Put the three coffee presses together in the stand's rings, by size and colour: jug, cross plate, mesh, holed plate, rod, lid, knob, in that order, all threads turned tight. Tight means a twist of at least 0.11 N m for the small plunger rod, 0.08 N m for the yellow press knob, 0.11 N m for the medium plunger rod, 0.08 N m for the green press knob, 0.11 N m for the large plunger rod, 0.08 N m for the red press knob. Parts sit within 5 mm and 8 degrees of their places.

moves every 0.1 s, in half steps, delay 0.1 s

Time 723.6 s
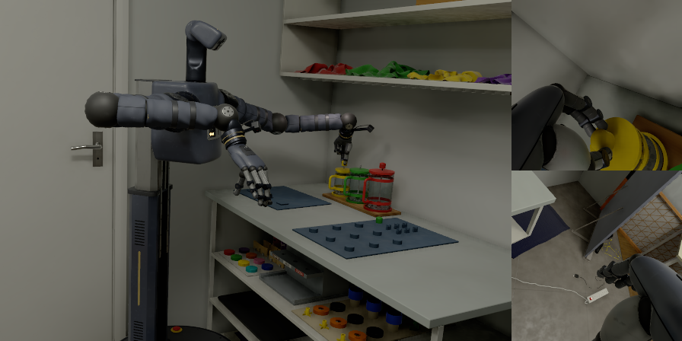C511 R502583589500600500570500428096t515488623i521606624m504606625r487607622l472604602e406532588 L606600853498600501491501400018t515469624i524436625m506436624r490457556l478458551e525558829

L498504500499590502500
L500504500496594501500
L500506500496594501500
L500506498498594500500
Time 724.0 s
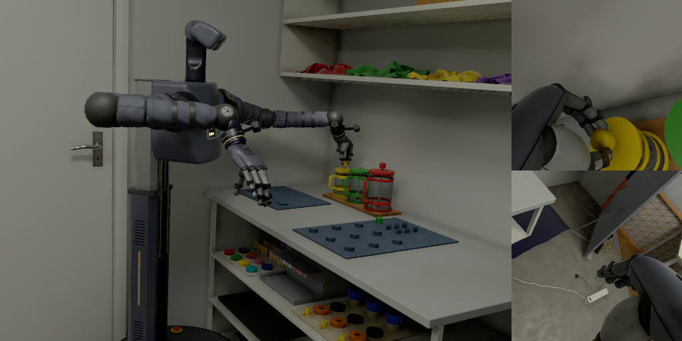C511 R502583589500600500570500428096t515488623i521606624m504606625r487607622l472604602e406532588 L606600854498600501432499427018t515469624i524436625m506436624r490457556l478458551e511554840

L501506498498594500500
L502506500496592501500
L500506502496592501500
L500506502498592500500
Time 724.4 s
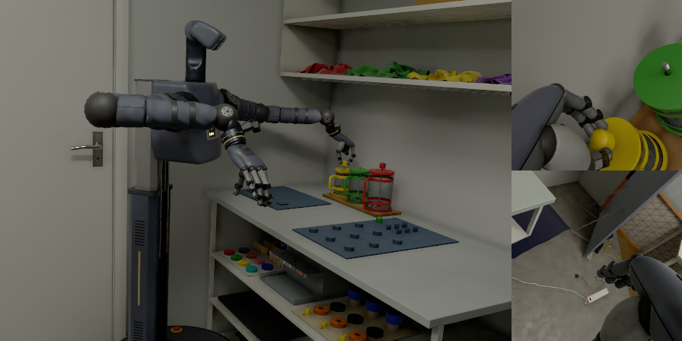C511 R502583589500600500570500428096t515488623i521606624m504606625r487607622l472604602e406532588 L606600854497600501401497487018t515469624i524436625m506436624r490457556l478458551e504549845

L502506501498594500500
L504506499498588500500
L503506495498556499500
L501506494498522500500
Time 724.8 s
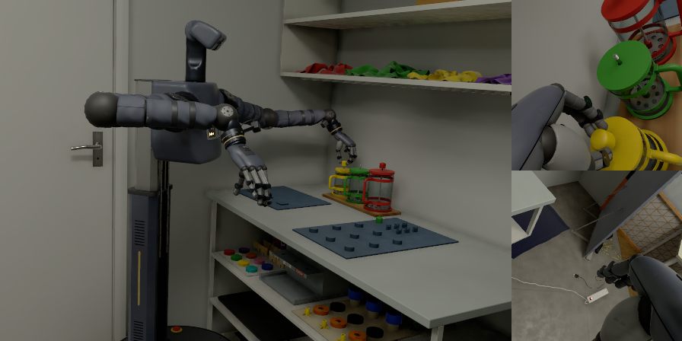C511 R502583589500600500570500428096t515488623i521606624m504606625r487607622l472604602e406532588 L606600854498600501413498548018t515469624i524436625m506436624r490457556l478458551e514554839

hold
hold
Lt501488497m500504499
L502504500t500494499i500503500m500502500
L502500500t500501500i500499500m500499500
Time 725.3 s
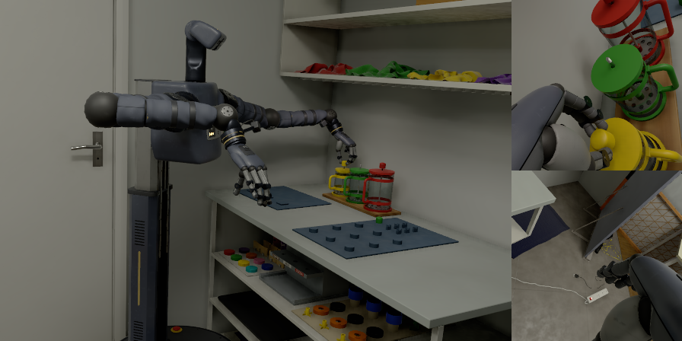C511 R502583589500600500570500428096t515488623i521606624m504606625r487607622l472604602e406532588 L606600854498600501415498552018t515469624i524436625m506436624r490457556l478458551e517554836

Lt500502500i500498500m500498500
L500500502500494500500t500503500i500497500m500497500
L499500504500466498500t500503500i500496500m500496500
L497500503499434496500i500498500m500498500
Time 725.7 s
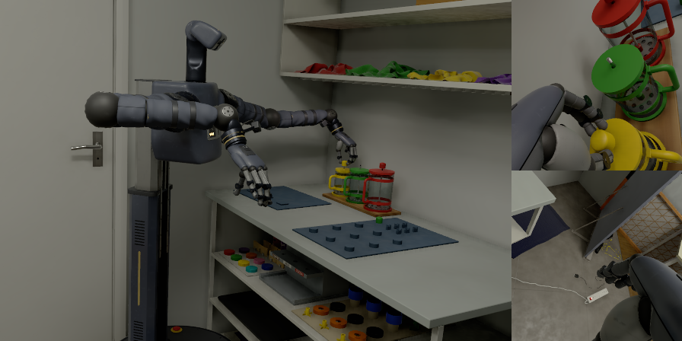C511 R502583589500600500570500428096t515488623i521606624m504606625r487607622l472604602e406532588 L606600854498600501414498551023t515473624i524435625m506434624r490457556l478458551e517554837

L496500499499422496500m500500499
L497500497499422496500t500502500i500499500m500501500r500501502l500501501
L500502498498424499500m500499501r500502504l500502504
L502502500498422500500i500498500r500503505l501503504
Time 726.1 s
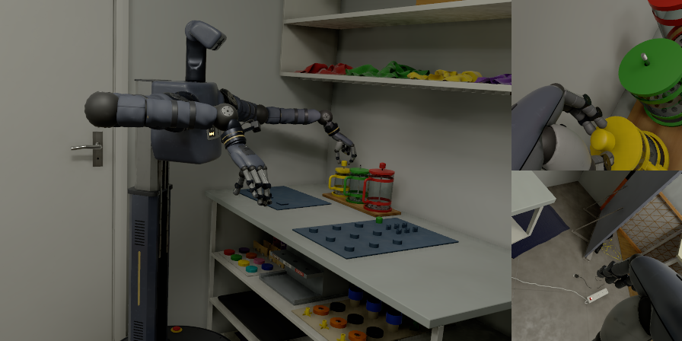C511 R502583590500600500570500428096t515488623i521606624m504606625r487607622l472604602e406532588 L606600854500600501400500500027t515475624i524432625m506433624r490457556l478458551e503550846

L502500500500416500500r500501506l501501505
L500500500500410500500m500499500r500501504
L500500502500402500500r500500504l500500503
L500500502500394500500m500499500
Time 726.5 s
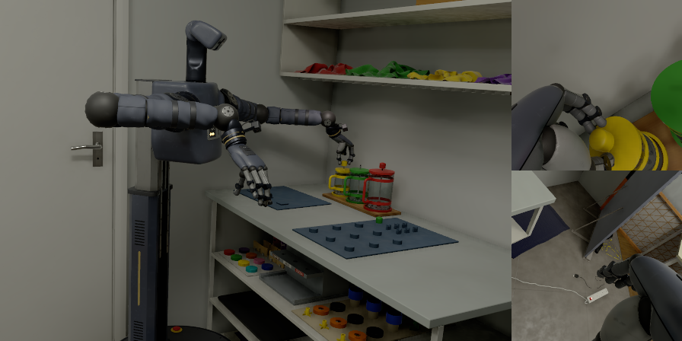C511 R502583589500600500570500428096t515488623i521606624m504606625r487607622l472604602e406532588 L606600854500600500418500442030t515476624i524430625m506431625r490459563l479461556e505551845

L502500500500388500500r500500502l500500502
L501500498500392502500
L499500496500430502500r500500501
L497500497500472502500
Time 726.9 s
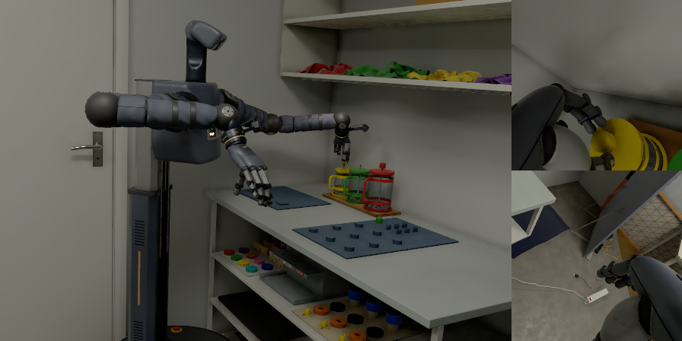C511 R502583589500600500570500428096t515488623i521606624m504606625r487607622l472604602e406532588 L606600855501600500484500401031t515476624i524430625m506430625r490460565l478461559e521560832

hold
hold
hold
hold
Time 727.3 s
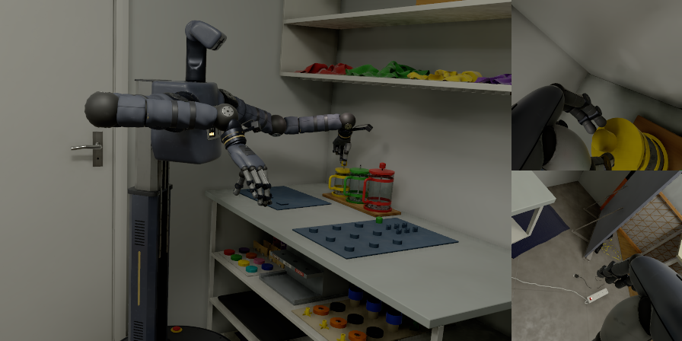C511 R502583589500600500570500428096t515488623i521606624m504606625r487607622l472604602e406532588 L606600854500600500497500400031t515476624i524430625m506430625r490460566l478461559e524560828

L501502498
hold
L500500500
hold
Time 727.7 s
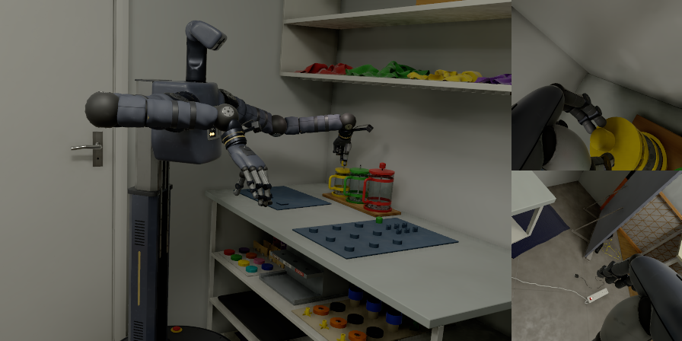C511 R502583589500600500570500428096t515488623i521606624m504606625r487607622l472604602e406532588 L606600854500600500497500400031t515476624i524430625m506430625r490460566l478461559e524560828

hold
Lt500496500i500502500m500502500
L500500500t500495500i500504500m500504500
Lt500495500
Lt500495500i500504500m500504500
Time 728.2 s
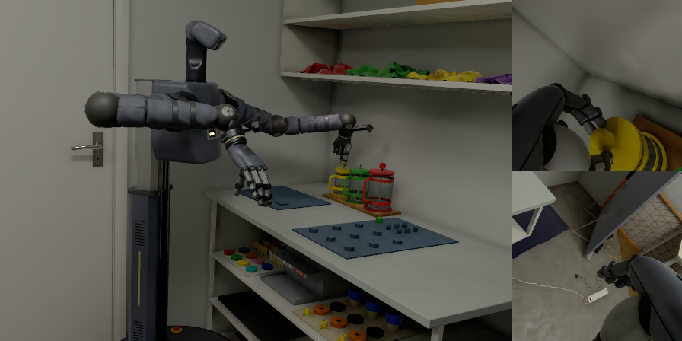C511 R502583589500600500570500428096t515488623i521606624m504606625r487607622l472604602e406532588 L606600854500600500497500400025t515472624i524433625m506433625r490460566l478461559e524560828

Li500504500m500504500
L500502500t500501500i500504500m500504500
L500504500t501495498i499501499m500501499
Lt501489497i499503499m500502499r500500497l501500498
Lt502484495i499504498m500504498
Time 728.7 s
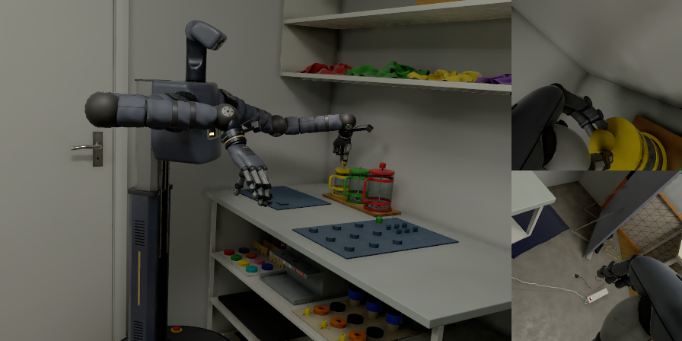C511 R502583589500600500570500428096t515488623i521606624m504606625r487607622l472604602e406532588 L606600854500600500497500400021t515471624i524435625m506435625r490460566l478461559e524560828

L500502500t501486496r500500497l501499497
L500504500i499506499m500506498r500500497
Li499507499l501500498
L500504502r500500497l500500498
L500506502r500500497l500500498
hold
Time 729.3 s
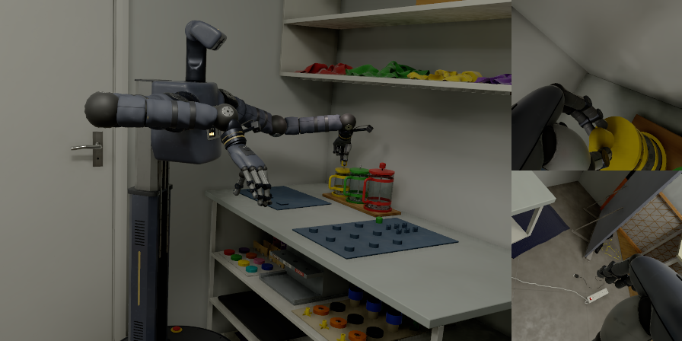C511 R502583589500600500570500428096t515488623i521606624m504606625r487607622l472604602e406532588 L606601854500600500497500400019t515469624i524435625m506436625r490460560l479460555e524561828

Lr500499497l500499498
L500506500500504500500
L500506502498536500500
L500506502498572500500r500499499l500499498
L499506502500588500500
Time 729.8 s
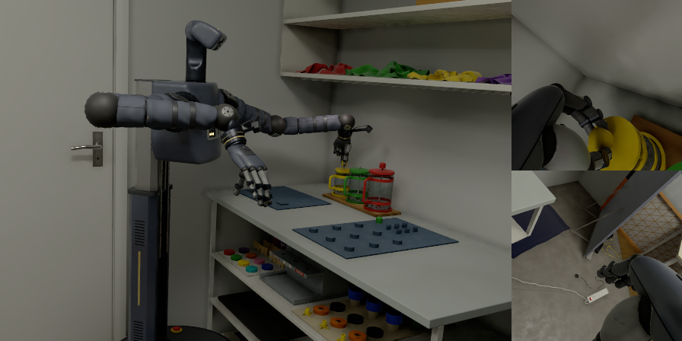C511 R502583589500600500570500428096t515488623i521606624m504606625r487607622l472604602e406532588 L606601854500600500486500401018t515469624i524435625m506436625r490459557l478459552e521561831

L499504502500592500500
L500504500499594502500i499506498r499499499
L502506500498594500500
L502506500498594500500
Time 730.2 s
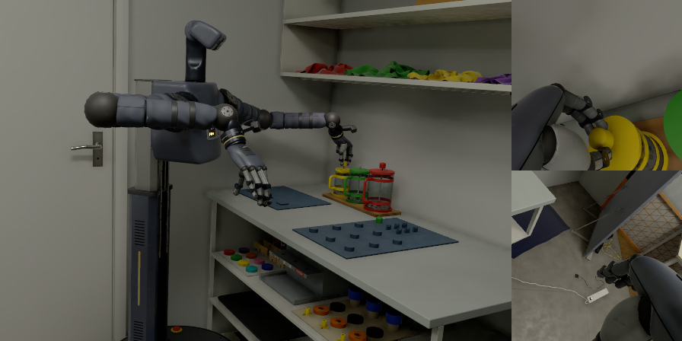C511 R502583589500600500570500428096t515488623i521606624m504606625r487607622l472604602e406532588 L606601854499600500427500431018t515469624i524436625m506436624r490458556l478458551e507555843

L500504500500594500500
L500506500500594498500
L502506501500594498500
L502504501500594500500
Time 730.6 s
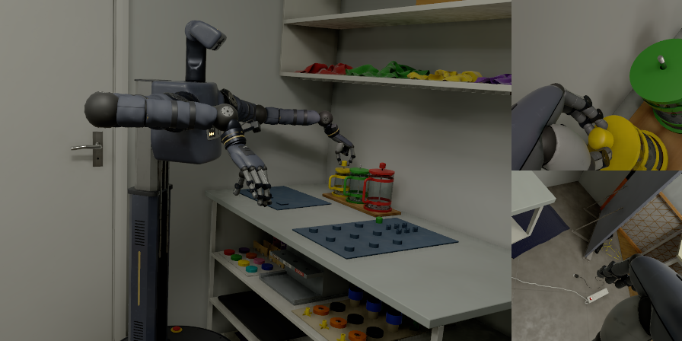C511 R502583589500600500570500428096t515488623i521606624m504606625r487607622l472604602e406532588 L606601854499600500400500494018t515469624i524436625m506436624r490458556l478458551e503551846

L502506500498590500500
L503506495498560500500
L503504493500524500500
hold
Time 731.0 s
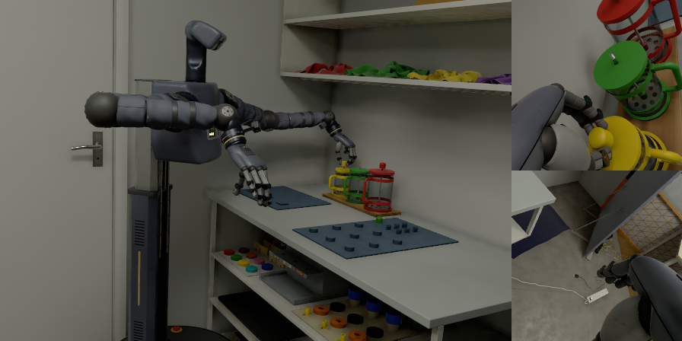C511 R502583589500600500570500428096t515488623i521606624m504606625r487607622l472604602e406532588 L606601854500600500414500550018t515469624i524436625m506436624r490458556l478458551e516556837

L498506500
Lt501491498i499505499m500504499
L502502500t500496499i500502499m500501499
L502500500t500501500i500499500m500499500
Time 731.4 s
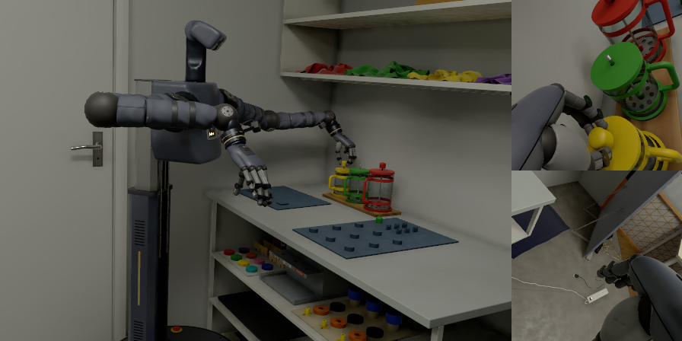C511 R502583589500600500570500428096t515488623i521606624m504606625r487607622l472604602e406532588 L606601854500600500415500552018t515469624i524436625m506436624r490458556l478458551e516556837

L500498500t500502500i500498500m500498500
L500498500500498500500t500503500i500497500m500497500
L499496502500470500500i500497500m500497500
L499496502500438500500t500502500
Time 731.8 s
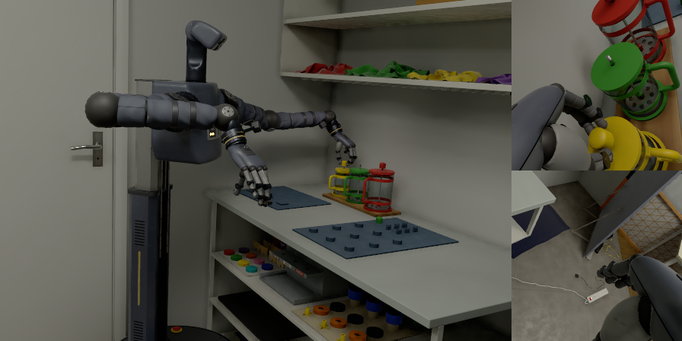C511 R502583589500600500570500428096t515488623i521606624m504606625r487607622l472604602e406532588 L606601854500600500414500552023t515472624i524434625m506434624r490458556l478458551e516556837

L498496499500424500500
L499496496500424498500
L501498498500424498500t500502500m500499500r500500503l500501503
L501500498498422500500r500501504
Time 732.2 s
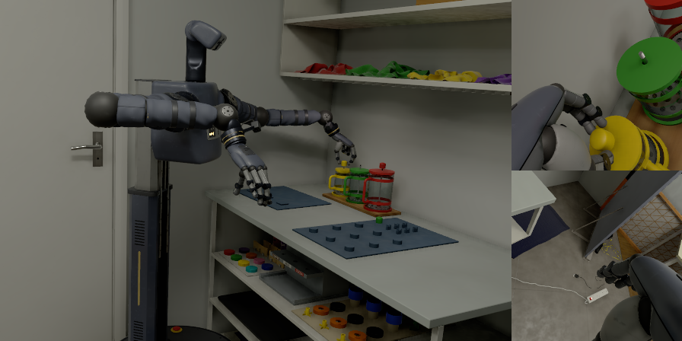C511 R502583590500600500570500428096t515488623i521606624m504606625r487607622l472604602e406532588 L606600854500600501400500503027t515473624i524431625m506432624r490458556l478458551e504552845

L501500498498414500500i500499501m500498501r500502507l501502506
L502498500500404500500t500502501l501501503
L500498502500396500500r500500504
L502498501500392500500t500501500i499500500r500500502l500500502
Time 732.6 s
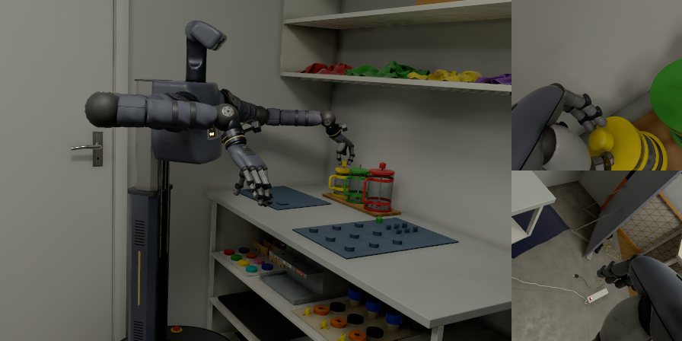C511 R502583589500600500570500428096t515488623i521606624m504606625r487607622l472604602e406532588 L606600854499600500418500443030t515475624i524430626m506431625r490460562l478460556e505553844

L502500500500388500500r500500502
L501502498500392502500r500500502
L499500496500430502500r500500502l500500502
L497500495500474502500
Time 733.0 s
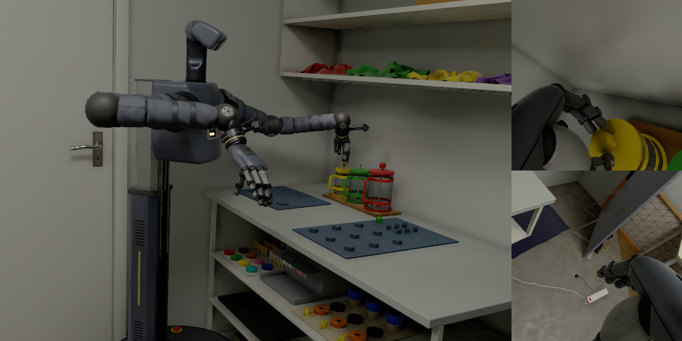C511 R502583589500600500570500428096t515488623i521606624m504606625r487607622l472604602e406532588 L606600855501600500485500401031t515476624i523430626m506430625r490459565l478460558e521562830

L496500499
Ll501501501
hold
hold
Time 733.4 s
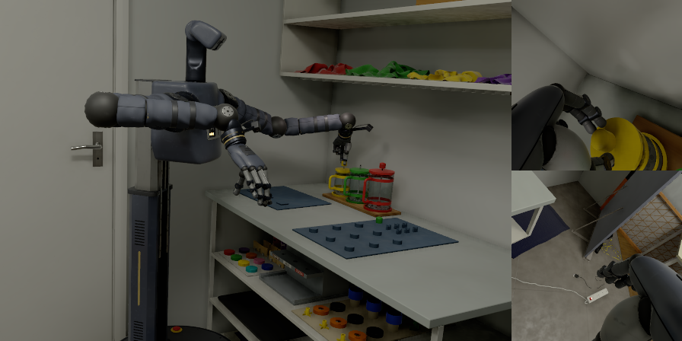C511 R502583589500600500570500428096t515488623i521606624m504606625r487607622l472604602e406532588 L606600854500600500496500400031t515476624i523430626m506430625r490459566l478460559e524562827

Lt500496500i500506500m500505500
hold
Lt500496500i500506500m500505500
Lt500496500i500504500m500504500
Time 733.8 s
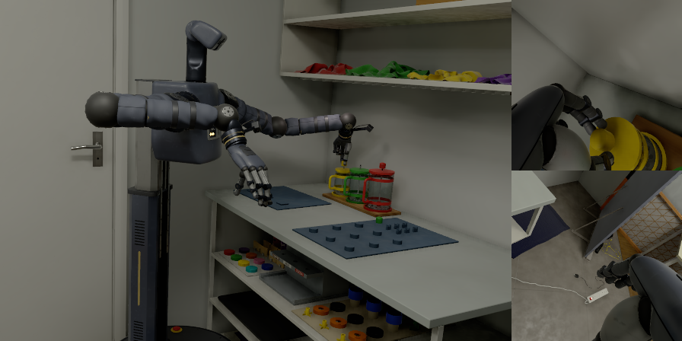C511 R502583589500600500570500428096t515488623i521606624m504606625r487607622l472604602e406532588 L606600854500600500496500400025t515474624i523434626m506434625r490459566l479461560e524562827

Lt500496500i500502500
L500502500t501497499i500503499m500502499r500500499l500500499
Lt501492498i499505498m500503498r500500497l500500498
L500504500t501488496i499507497m500505497l501500497
L500504500r500500497
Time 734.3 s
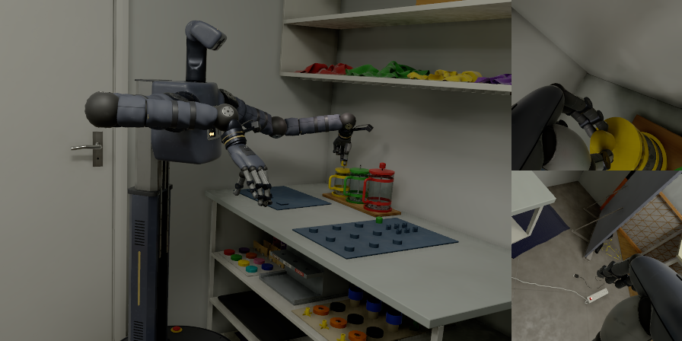C511 R502583589500600500570500428096t515488623i521606624m504606625r487607622l472604602e406532588 L606600854500600500496500400020t515472624i524437625m506436625r490460565l479461558e524562827

L500504500t501488497i499507498m500506498r500500497l501499497
Lt501487497i499508498r500500497
L500504500r500500497l500500498
L500504500500516500500r500500497l500500498
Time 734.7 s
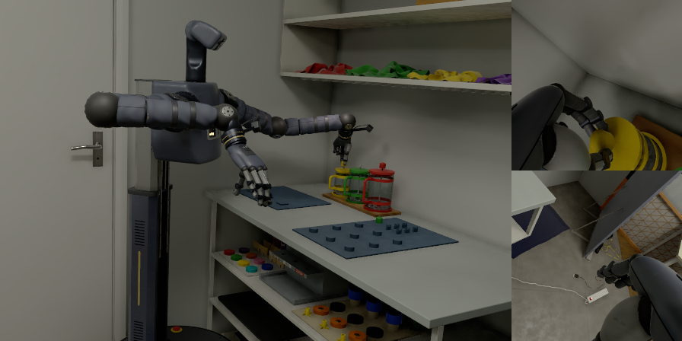C511 R502583589500600500570500428096t515488623i521606624m504606625r487607622l472604602e406532588 L606600854500600500496500400019t515471624i524437625m506437625r490460561l479460555e524562827

L500506502500554500500l500500498
L500504502500582500500r500499497l500499498
L498504500500592500500
L500504498500594500500
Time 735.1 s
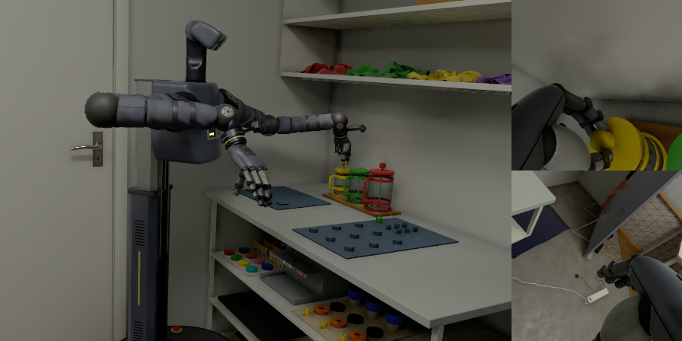C511 R502583589500600500570500428096t515488623i521606624m504606625r487607622l472604602e406532588 L606600854500600500455500411019t515470624i524437625m506436625r490459558l479460553e516561835

L500506498498594500500r500499498l500499499
L500506498498594500500
L500504500500594500500
L502504500500594500500r500498499l500499499
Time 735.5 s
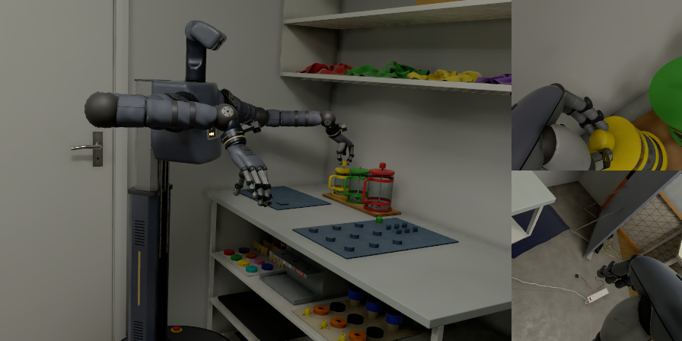C511 R502583589500600500570500428096t515488623i521606624m504606625r487607622l472604602e406532588 L606600854499600500408499460019t515470624i524437625m506436625r490458556l478459551e504554845

L502506501500594498500
L502506501498592499500
L500506502500592500500
L502506500500578498500
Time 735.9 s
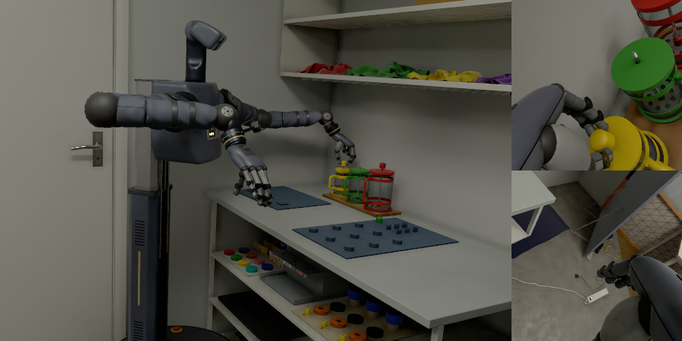C511 R502583589500600500570500428096t515488623i521606624m504606625r487607622l472604602e406532588 L606600854499600500404499527019t515470624i524437625m506437625r490457556l478458551e507556843

L501506496498542499500
L500506498500514500500
hold
hold
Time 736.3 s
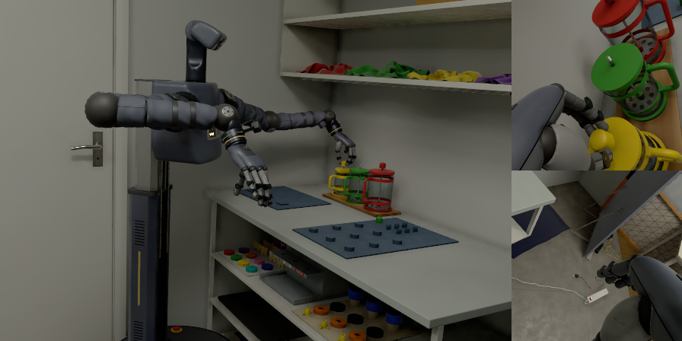C511 R502583589500600500570500428096t515488623i521606624m504606625r487607622l472604602e406532588 L606600854500600500415500553019t515471624i524438625m506437625r490457556l478458551e516557836

L502502500t501493498i499504499m500503499
L502500500t500499500i500501500m500501500
L500498500t500501500i500499500m500499500
L500498500500494500500t500502500i500497500m500497500
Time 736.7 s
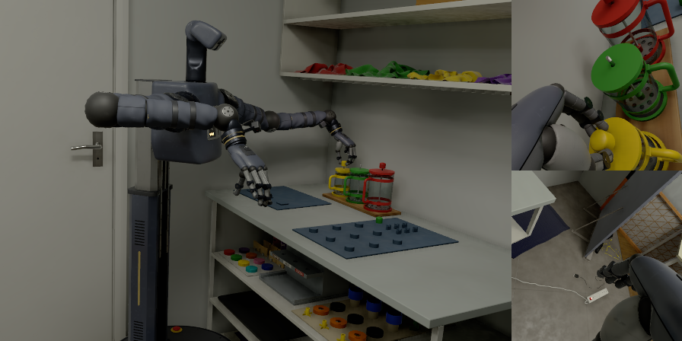C511 R502583589500600500570500428096t515488623i521606624m504606625r487607622l472604602e406532588 L606600854500600500415500553020t515472624i524437626m506436625r490457556l478458551e517557836

L500498502500464500500t500503500i500496500m500496500e458500531
L500498502500434500500t500503500i500496500m500496500
L498498499500422500500t500503500
L499498496500420498500t500501500i500497500r500501502l500501501
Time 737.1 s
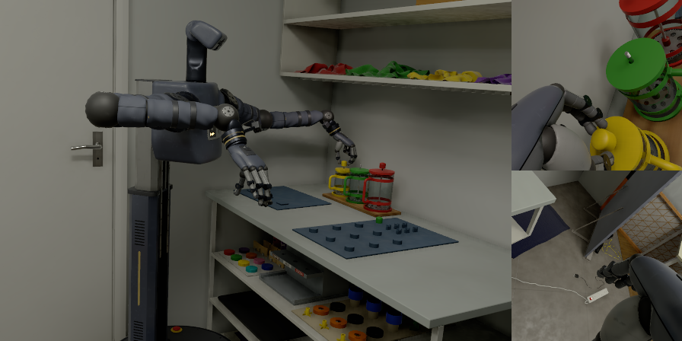C511 R502583589500600500570500428096t515488623i521606624m504606625r487607622l472604602e406532588 L606600855499600501402499522028t515475624i524433626m506432625r490457556l478458551e509556841

L501500496500420498500t500501500m500499500r500502506l501503503
L501500498498418500500r500502504l501502506
L502500500498412500500r500502507l501501504
L502500501500406498500l500500502e531534476
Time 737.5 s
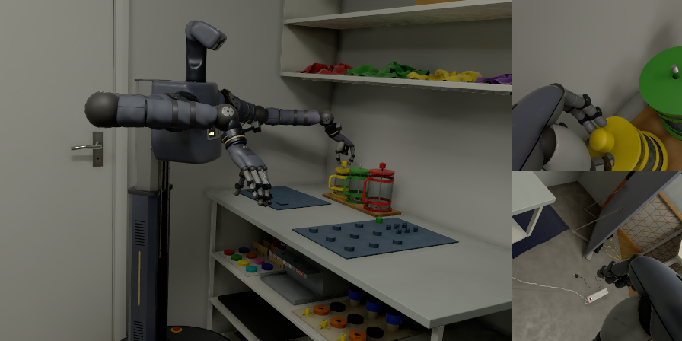C511 R502583589500600500570500428096t515488623i521606624m504606625r487607622l472604602e406532588 L606600854499600500407499462031t515476624i524430626m506431625r490459560l479460555e503552846

L500500502500398498500r500501505l500500502
L500498500500392500500
L501500498500388502500
L501500498500398502500l500500502
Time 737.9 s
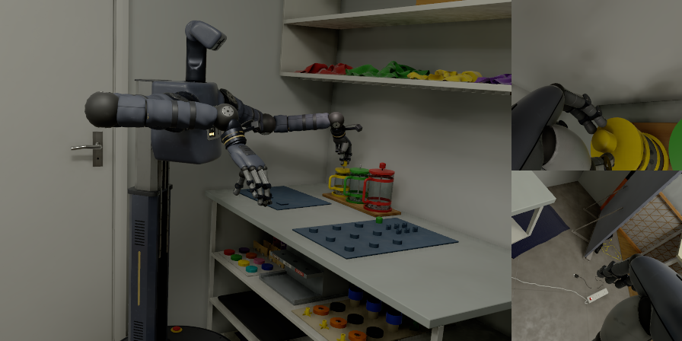C511 R502583589500600500570500428096t515488623i521606624m504606625r487607622l472604602e406532588 L606600855501600500460500408031t515476624i524430626m506431625r490460566l478460557e512560838

L499500496500440502500
L497500497500480502500
hold
Ll501501501
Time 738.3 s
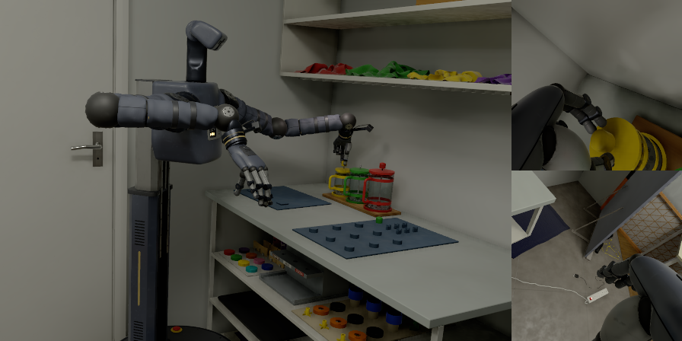C511 R502583589500600500570500428096t515488623i521606624m504606625r487607622l472604602e406532588 L606600854500600500496500400031t515476624i524430626m506431625r490460566l478460559e524563827

hold
Li500502500
Lt500496500i500506500m500505500
hold
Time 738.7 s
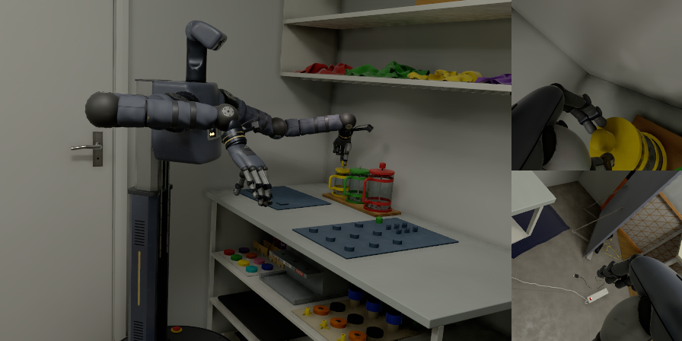C511 R502583589500600500570500428096t515488623i521606624m504606625r487607622l472604602e406532588 L606600854500600500496500400030t515476624i524431626m506431625r490460566l479461560e524563827

Lt500496500i500506500m500505500
Lt500496500m500504500
Lt500499500i500501500
L500502500t501496499i499503499m500502499l500500499
L500504500t501490497i499506498m500503498r500500497l500500498
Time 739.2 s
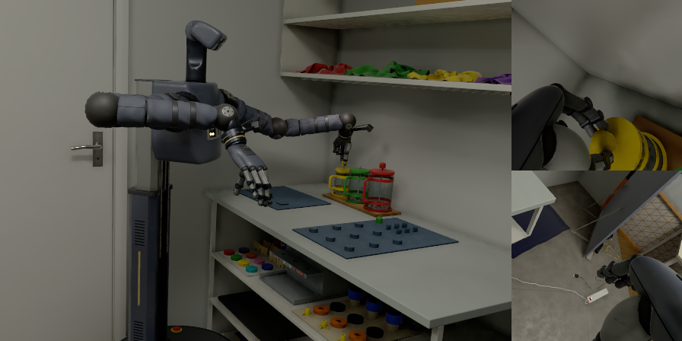C511 R502583589500600500570500428096t515488623i521606624m504606625r487607622l472604602e406532588 L606600854500600500496500400021t515473624i524437626m506437626r490460566l479461560e524563827

Lt501486496i498508497m499505497l501500497
L500504500r500500497
L500504500t501487497i499508498m500506498r500500497l501500497
L500504500i499508498
Lr500500497l500500497
